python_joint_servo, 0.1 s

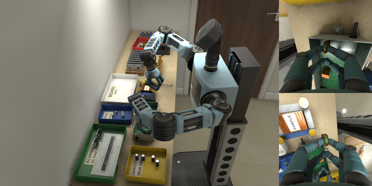R joints 105 59 -94 130 -63 92 91, 306 -162 156, -24 9 -97, -91 33 26, 4, tips 19 -9 129, 19 12 130, -19 5 130, -19 -4 130. L joints 101 28 -111 104 -70 79 60, 377 78 47, -26 4 -97, 95 -17 -26, 4, tips 19 10 129, 19 -10 131, -19 -5 129, -19 3 129. Torso joints 640. Base. Camera 413 996 1069, 0 -77 -64, -100 4 -5
right.servo_j([1.841, 1.033, -1.632, 2.266, -1.099, 1.610, 1.595])
right.gripper.move(0.004)
right.move_thumb(0.019, -0.009, 0.129)
right.move_index(0.019, 0.012, 0.130)
right.move_middle(-0.019, 0.005, 0.130)
right.move_ring(-0.019, -0.004, 0.130)
left.servo_j([1.769, 0.487, -1.937, 1.820, -1.224, 1.387, 1.045])
left.gripper.move(0.004)
left.move_thumb(0.019, 0.010, 0.129)
left.move_index(0.019, -0.010, 0.131)
left.move_middle(-0.019, -0.005, 0.129)
left.move_ring(-0.019, 0.003, 0.129)
torso.move(0.640)
base.move(0.000, 0.000, 0.000)

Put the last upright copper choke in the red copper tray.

right.servo_j([1.846, 0.801, -1.612, 2.276, -1.066, 1.566, 1.576])
right.gripper.move(0.000)
right.move_thumb(0.019, 0.026, 0.101)
right.move_index(0.019, -0.037, 0.070)
right.move_middle(-0.019, -0.041, 0.072)
right.move_ring(-0.019, 0.043, 0.069)
left.servo_j([1.822, 0.498, -1.902, 1.830, -1.170, 1.439, 1.047])
left.gripper.move(0.000)
left.move_thumb(0.019, -0.026, 0.100)
left.move_index(0.019, 0.040, 0.070)
left.move_middle(-0.019, 0.041, 0.072)
left.move_ring(-0.019, -0.041, 0.072)
